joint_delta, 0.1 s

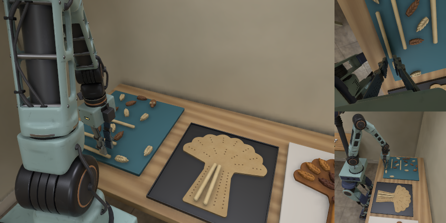R joints -15 14 14 137 -7 29 -52, 312 152 73, 0 0 -100, 100 -4 0, 20. Torso joints 385. Base. Camera -148 -301 674, 72 35 -60, 43 -90 -1

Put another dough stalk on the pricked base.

R504503505499504497487500
